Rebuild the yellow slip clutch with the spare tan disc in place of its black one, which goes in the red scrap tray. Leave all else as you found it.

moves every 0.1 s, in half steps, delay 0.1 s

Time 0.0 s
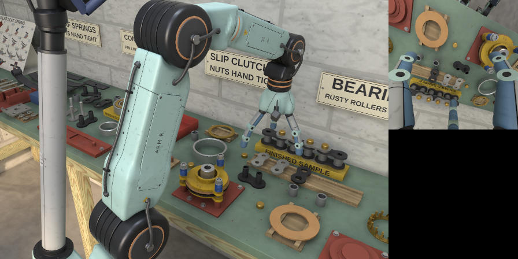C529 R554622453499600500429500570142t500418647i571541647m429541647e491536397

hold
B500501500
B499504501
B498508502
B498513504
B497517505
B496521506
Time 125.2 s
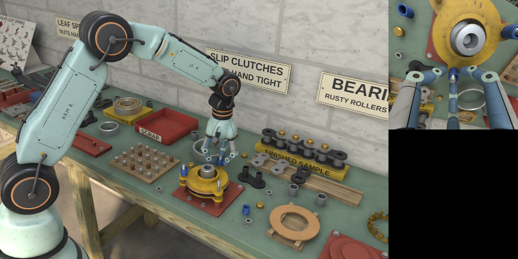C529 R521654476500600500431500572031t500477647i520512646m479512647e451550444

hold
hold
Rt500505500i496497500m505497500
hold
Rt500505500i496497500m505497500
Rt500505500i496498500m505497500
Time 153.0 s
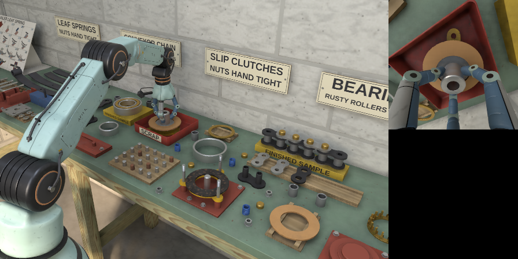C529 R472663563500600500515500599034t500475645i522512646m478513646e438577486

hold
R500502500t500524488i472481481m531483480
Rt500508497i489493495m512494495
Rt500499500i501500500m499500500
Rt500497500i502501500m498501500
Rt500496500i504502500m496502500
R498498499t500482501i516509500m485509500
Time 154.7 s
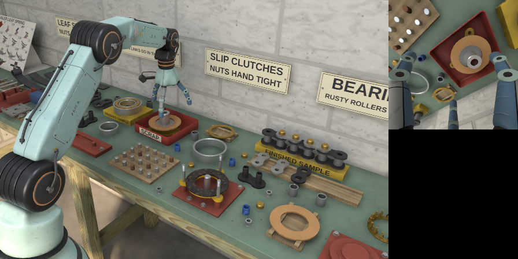C529 R479642544500600500527499596142t500418646i571541646m429541646e438558469

R542500389498514499500
R541500391498514499500
R542500389500512500500
R541500391500512500500
R539500391498512499500
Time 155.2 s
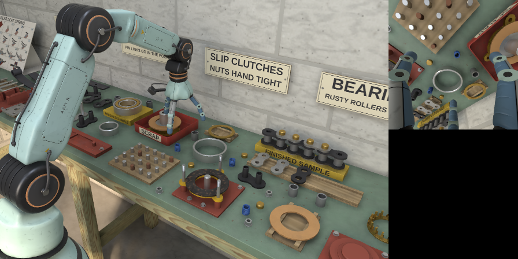C529 R490642516500600501538499593142t500418646i571541646m429541646e437548455

R542500389497514501500
R541500391497514501500
R542500389498512499500
R541500391498512499500
R540500393498512499500
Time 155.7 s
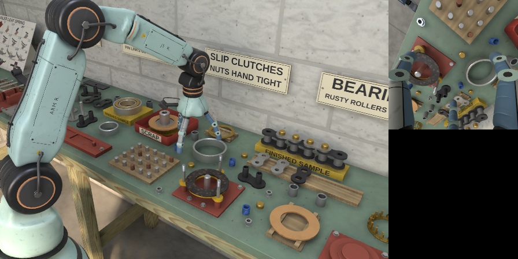C529 R501642486500600501549499587142t500418646i571541646m429541646e436542442

R538504399498512499500
R532508412498512499500
R526520431498510499500
R518534455498508499500
R509554478
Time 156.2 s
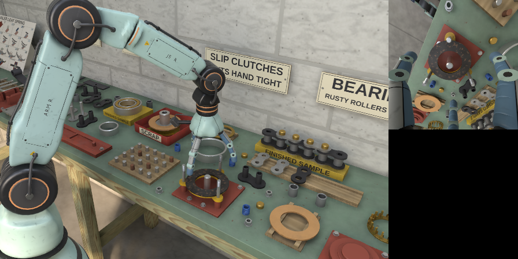C529 R510645462500600501558499581142t500418646i571541646m429541646e437540436

R504568495
R499568502
R499560502
R500542500
R500524500
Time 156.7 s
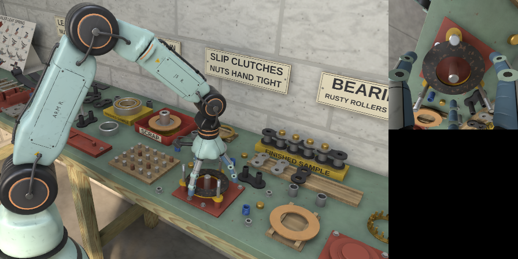C529 R511663461500600500559500581142t500418646i571541646m429541646e446545439

hold
R500502500
R500500500
hold
Rt500505500i495497500m505497500
hold
Rt500505500i496497500m504497500
Rt500504500i496497500m504497500
Ri496497500m504497500
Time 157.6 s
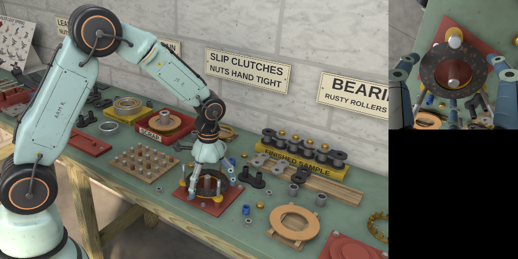C529 R511664461500600500559500581136t500423647i565538647m434538647e447546439

Rt500503500i496498500m504498500
Rt500503500i499500500m504498500
Rt500500501i498499501m502499501
Rt500503502i493496502m507496502
Rt500507502i487492502m511493502
R500498500t500509501i486492502m513493502
R500484500t500509501i487493502
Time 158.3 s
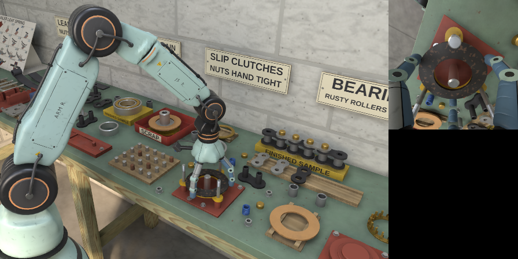C529 R511664461500600500559500581127t500427648i562535647m438535647e447546439

R500466500
R500448500
R500438500
R500434500
R499436502500502500500
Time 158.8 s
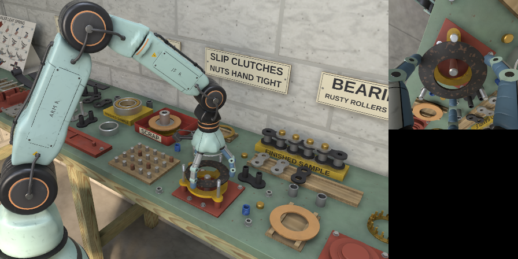C529 R511652461500600500559500581126t500427647i561535647m439534647e440541436

R493448517500506500500
R486460538500510500500
R473476571500512500500
R462492599500514500500
R457500614499516502500i488492502
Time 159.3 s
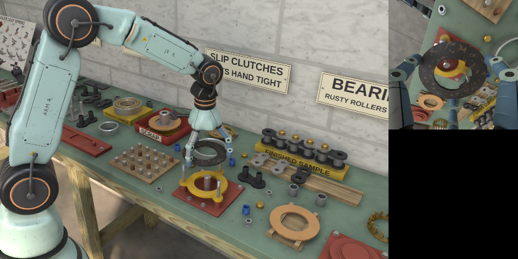C529 R508641469501600500564500577126t500427647i561535647m439534647e436540437

R457502616501516503500
R456502618502516501500
R456500618502516501500
R456500618502516501500
R456500618502516501500
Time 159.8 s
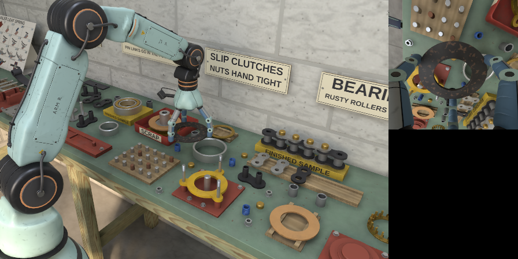C529 R495641501500600499575500566126t500427647i561535647m439535647e436544447

R456500618503516499500
R456500618502516501500
R456500618502516501500
R458502619502518501500
R457500616502516501500
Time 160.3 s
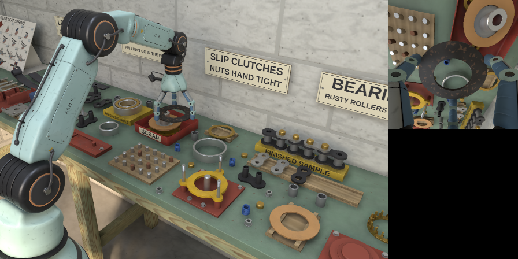C529 R482641537500600499585500552126t500427647i561535647m439535647e438557467

R457504614502516501500
R465520596502516501500
R473540571502514501500
R486566538503512499500
R498586514503510499500
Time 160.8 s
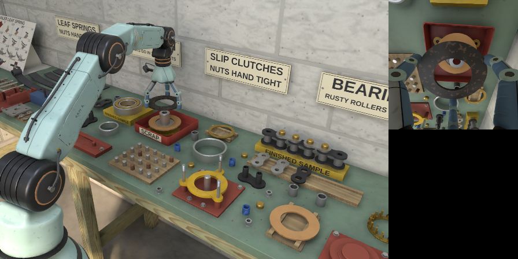C529 R472648562500600499592500539126t500427647i561535647m439535647e437574484

R502586501
R503574499
R500546500
R500524500
hold
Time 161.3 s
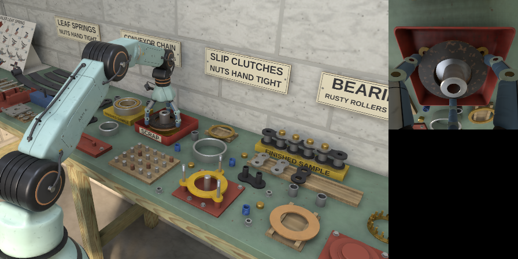C529 R472666563500600500594500535126t500427647i561535647m439535647e439578486

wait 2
Rt500506502i491494502m509495502
Rt500502501i497498501m503498501
Rt500499500i501501500m499501500
R500498500t500497500i502502500m497502500
R500482500t500495499i504502500m496502500
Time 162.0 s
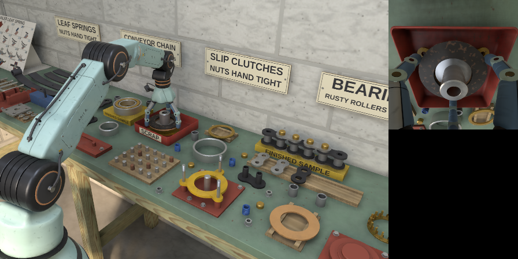C529 R472666563501600500593500536129t500426647i563536647m438536647e439578486

R500462500t500493499i507504500m493504500
R500438500
R501422498500502500500t500498500i503502500
R505418491500504500500m499501500
R512422481500506500500
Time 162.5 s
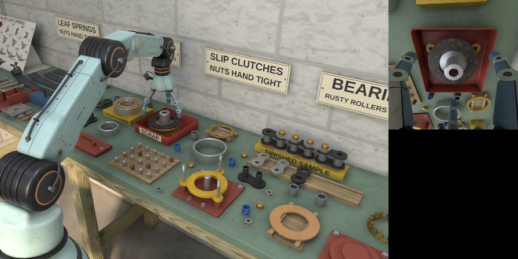C529 R472651563501600500594499535142t500419646i571540647m430540647e438575484

R532452453500506500500
R553480427500508500500
R565494409499508502500
R572498399499508502500
R573500397498508499500
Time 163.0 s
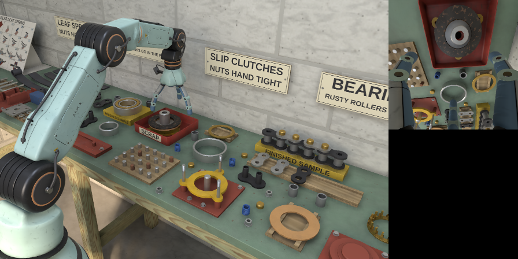C529 R484642545500600501596500528142t500419647i570540647m430540647e440563473

R570500398498508499500
R573500397498510499500
R573500397498510499500
R573500397498508499500
R575500398500508500500
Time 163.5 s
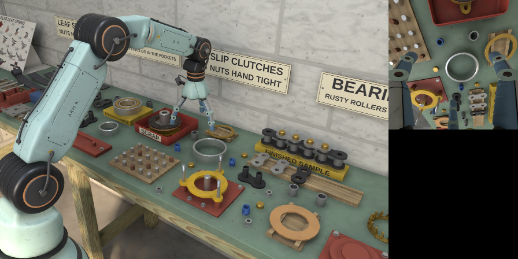C529 R507642514500600500598500519142t500419647i570540647m430540647e446553456

R572498399500508500500
R570500398498508499500
R573500397498510499500
R572500399498508499500
R572500399499508497500
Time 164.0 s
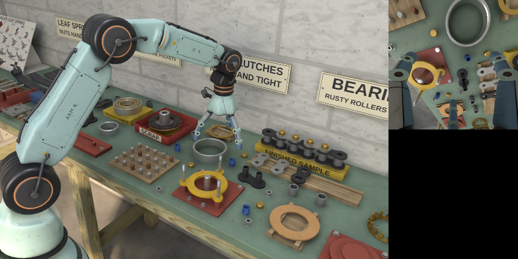C529 R525642489500600501599500512142t500419647i570540647m430540647e452552448

R572500399499508497500
R573500397498508499500
R572500399498510499500
R572500399498510499500
R573500397500508500500
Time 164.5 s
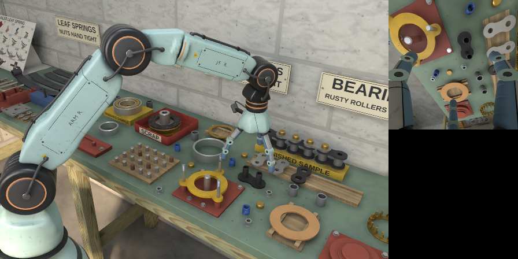C529 R545642461500600500600500504142t500419647i570540647m430540647e462556440

R575500398500508500500
R572504399498508499500
R568518404499510497500
R563536415499510497500
R545566439498510499500
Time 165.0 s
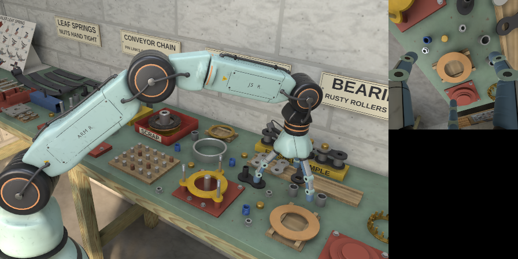C529 R566646431500600500600500495142t500419647i570540647m430540647e480571427

R525586466500508500500
R511574487501506498500
R503552497
R499526502
hold
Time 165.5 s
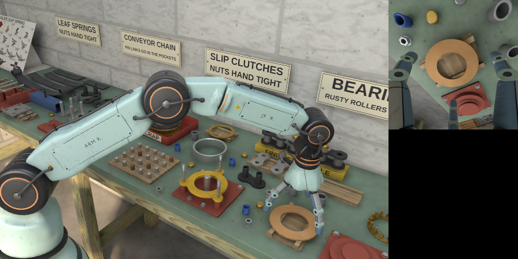C529 R570662426500600500599500490142t500419647i570540647m430540647e485578425

hold
hold
R498508499t500499500i501501500m499501500
R496520499
R496532499
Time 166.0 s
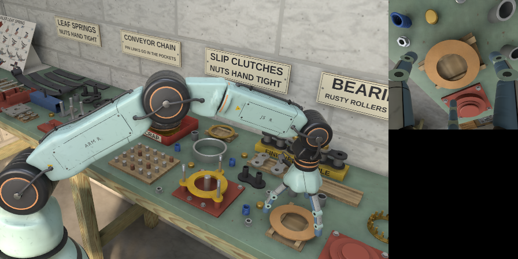C529 R569664426500600500599500490142t500418646i571541647m429541647e485578425

R496536499
R499528497
R500518500
R500510500
hold
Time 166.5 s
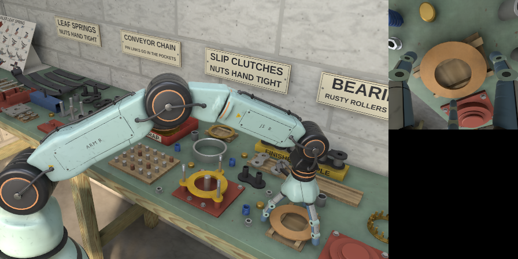C529 R569671426500600500599500490142t500418647i572541647m428541647e486580425

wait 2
Rt500506500i495497500m505497500
hold
Rt500505500
Rt500503500i496498500m503498500
Rt500503500i496498500m504498500
Ri496498500m504498500
Rt500503500i496498500m503498500
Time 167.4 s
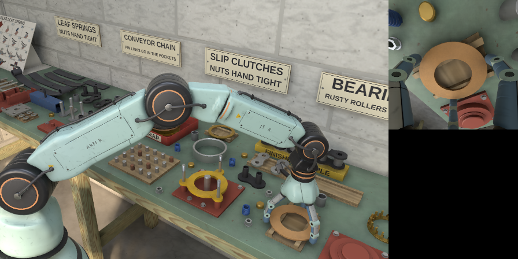C529 R569671426500600500599500490129t500427647i563536647m437536647e486580425

Ri501500500m499500500
Rt500501500i499500500m501500500
Rt500502501i494497501m506497501
Rt500506501i489494502m511494502
Rt500509502i487492503m514492503
R500490500
R500476500
R500460500500498500500i487494502m512493502
R500444500500496500500
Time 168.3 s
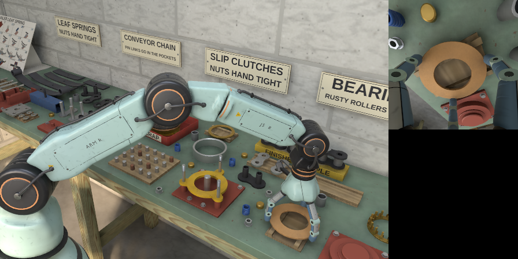C529 R569669426500600500600500490126t500428647i562535647m438535647e486579425

R498428499500486500500
R497408501500474500500
R482404511497464501500
R456420526497460501500
R432450543500460500500
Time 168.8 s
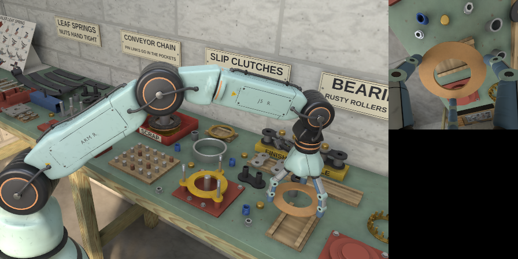C529 R567648427500600500600500509126t500428647i562535647m438535647e481571425

R412478554500460500500
R399494560499460502500
R396498563499462502500
R396500561499462502500
R396500561501462503500
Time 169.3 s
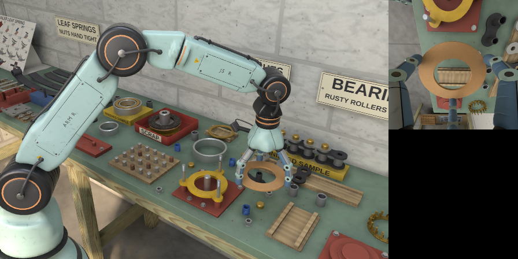C529 R544641441501600500589499545126t500428647i562535647m438535647e460552432

R398500562501462503500
R401500561499462502500
R412504554499466502500
R432514541501472503500
R460524525501478503500
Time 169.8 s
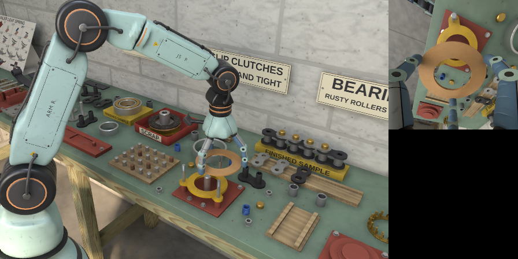C529 R516642458501600499568500573126t500428647i562535647m438535647e440541435

R484530512500486500500
R497526503500494500500
R500514500
hold
hold
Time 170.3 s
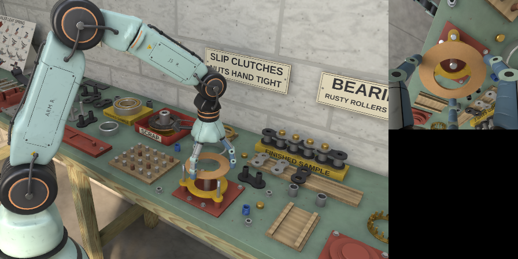C529 R511648461501600500559500581126t500428647i562535647m438535647e439541436

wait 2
R501502503i488493502
R501508503
R499514502
R500518500
R500520500
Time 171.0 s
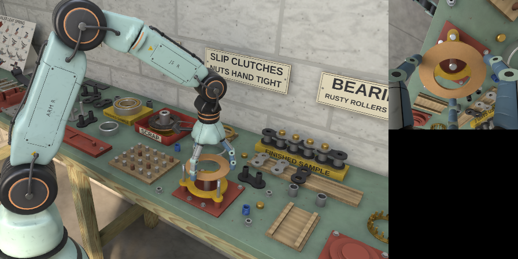C529 R511650461500600500559500581126t500428647i562535647m438535647e440542437

R500530500
R500540500
R500544500
R500542500
R502532501
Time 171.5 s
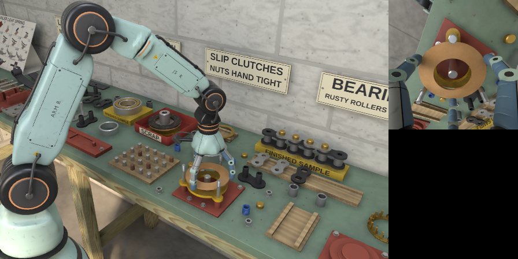C529 R511659461500600500559500581126t500428647i562535647m438535647e444544438

R500520500
R500510500
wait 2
R500500500t500507501i491495501m509495501
Rt500502501i497498501m503498501
Rt500499500i501501500m499501500
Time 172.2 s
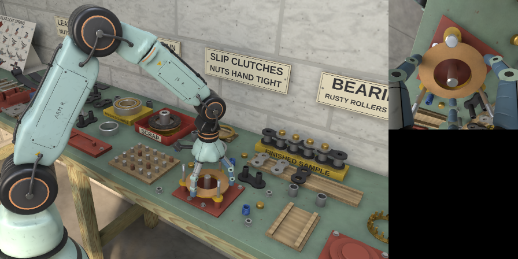C529 R511664461500600500559500581127t500428647i562535647m438535647e447546439

R500496500t500497500i503502500m497502500
R500480500t500495500i504502501m496502501
R500460500t500492499i506504500m494504500
R498438499
R497420501t500497500
R495424509500504500500i501501500
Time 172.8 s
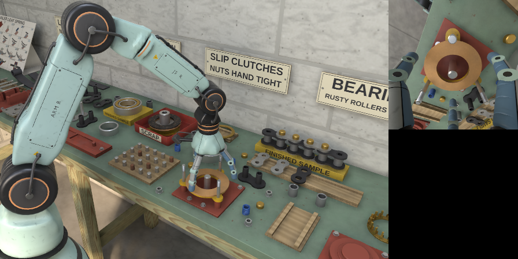C529 R511655461501600500559500581142t500419646i569539647m430539647e442543438

R493438523500508500500
R480464557499510502500
R467490590499514502500
R458500613500516500500
R454500620502518501500
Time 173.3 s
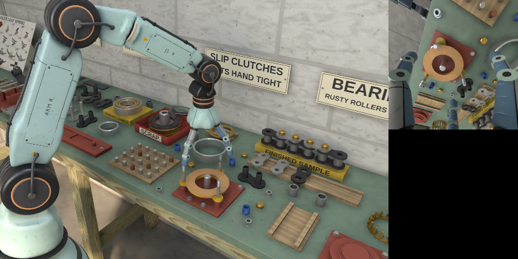C529 R506642473500600499565500576142t500418647i570540647m430540647e436540438

R454500620502518501500
R454502624502518501500
R455502622502518501500
R455500622502518501500
R453500621502516501500
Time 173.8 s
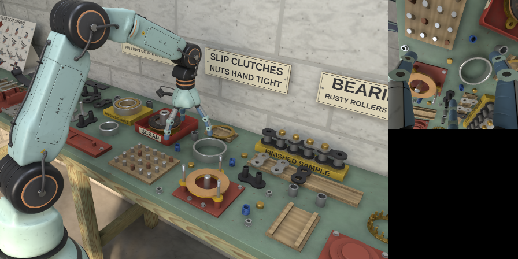C529 R493642506500600499577500563142t500419647i570540647m430540647e437545449

R454502624502518501500
R455502622502518501500
R455500620502516501500
R455500620504516499500
R456504618504518499500
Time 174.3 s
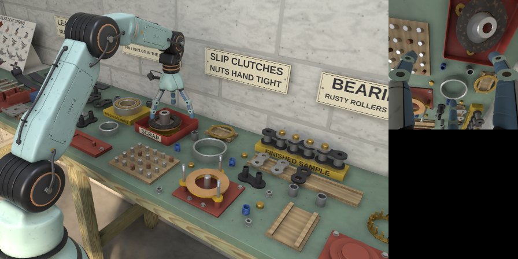C529 R480642540500600499587501550142t500419647i570540647m430540647e438557467

R463524597502518501500
R473544571502516501500
R487550540502512501500
R495542515
R499524502
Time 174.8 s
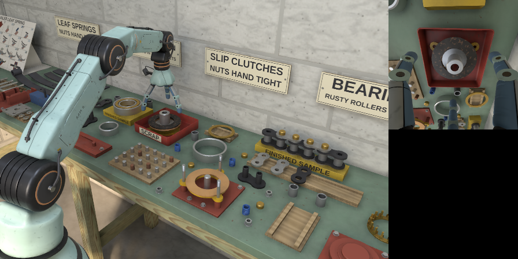C529 R471650563500600499593500536142t500419647i570540647m430540647e437574483

hold
R503500499500500500500
hold
hold
R500516500t500499500i501501500m499501500
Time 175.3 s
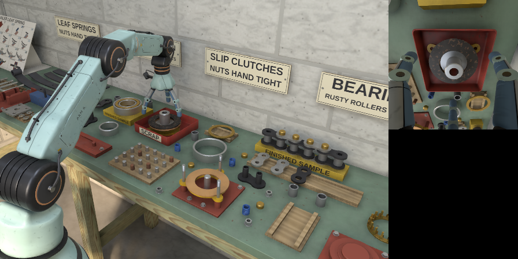C529 R472653563500600500594500535142t500419647i570540647m430540647e438574484

R500534500
R500550500
R502554501
R500544500
R500528500
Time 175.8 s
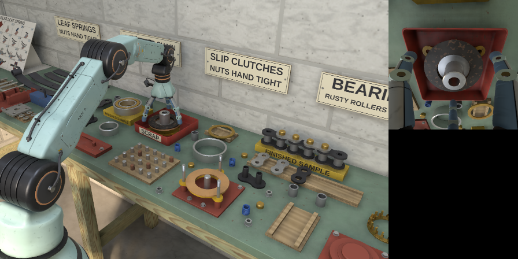C529 R472664563500600500594500535142t500417647i572541647m429541647e439578486

R500514500
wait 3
Rt500506500i495497500m505498500
hold
hold
Rt500503499i497498499m503498499
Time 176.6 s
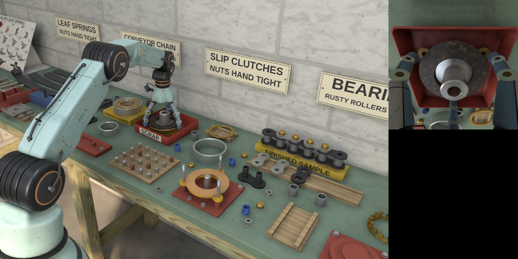C529 R472666563500600500594500535135t500424647i566538647m435538647e439578486

Rt500503500i497498500m503498500
Rt500503500i496498500m504498500
Rt500503500i496498500m504497500
Rt500503500i500501500
Rt500500501i498499500m501499500
Rt500503501i493496502m506497502
Rt500507502i487492503m511494503
Rt500509502i487492503m513493503
R500490500
R500476500m512494502
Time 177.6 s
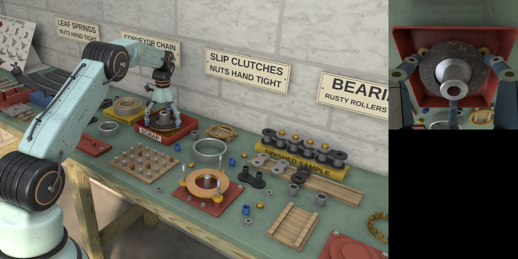C529 R472666563500600500594500535126t500428647i562536647m439535647e439578486

R500458500
R498442499
R501430498500502500500
R501418498500504500500
R511424485500506500500
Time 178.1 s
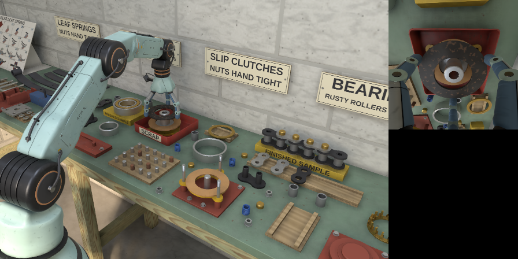C529 R472651563500600500594500535126t500427648i562535647m440535647e437573483

R528446459500508500500
R547472431500508500500
R562488411500508500500
R569496400498508499500
R573500395498508499500
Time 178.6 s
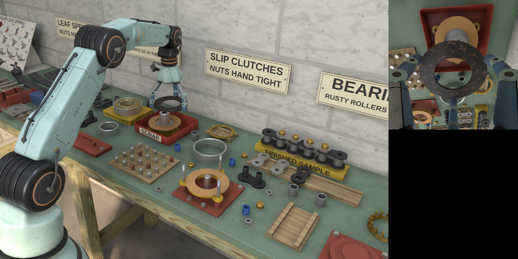C529 R481641549500600501596499528126t500427648i562535647m440535647e440563473

R573500397500508500500
R573498395500508500500
R573498397498508499500i488492502m511494502
R573500395498508499500
R570500398498508499500
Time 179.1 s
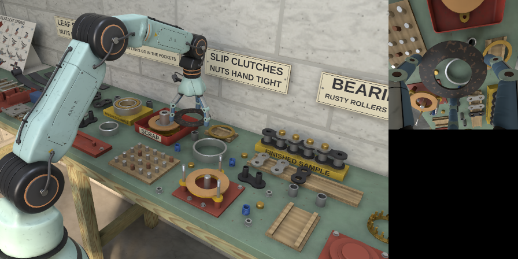C529 R504641518500600501598500520126t500427648i562535647m440535647e446553456

R570498398498508499500
R573500397498508499500
R575500398498508499500
R573500397498508499500
R573500397498508499500
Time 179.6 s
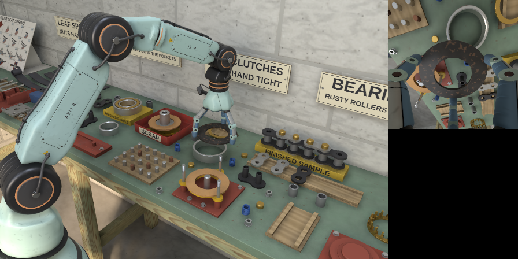C529 R524641490500600500599500513126t500427648i562535647m440535648e452552447

R573500395500508500500
R573500397500508500500
R573500397498508499500
R570498398498508499500
R572500399498510499500
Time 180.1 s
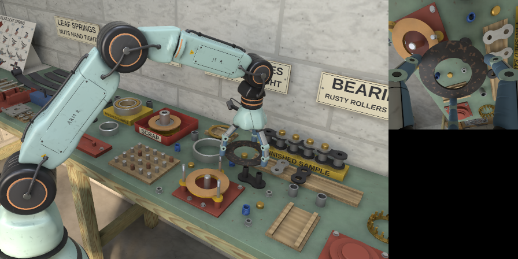C529 R542641464500600500600500506126t500427648i562535647m440535648e461555440

R572500399498510499500
R573500397499508497500
R571500397499508497500
R561514413500508500500
R545538437500508500500
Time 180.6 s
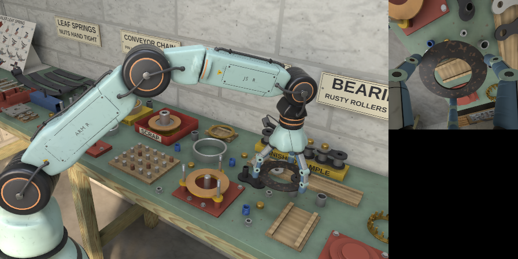C529 R562641435500600500600500497126t500427648i562535647m440535648e476566429

R529570463499508497500
R512598487499508497500
R503606499
R500592500500504500500
R500564500
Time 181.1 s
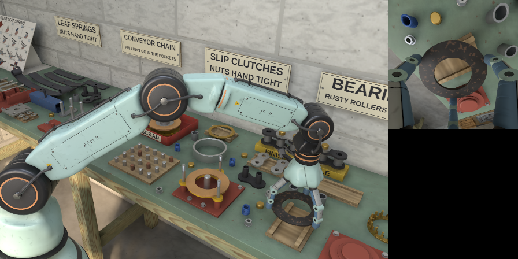C529 R569661426500600500600500491126t500427648i562535647m440535648e484577425

R497536501
R499516502
hold
R500500500
hold
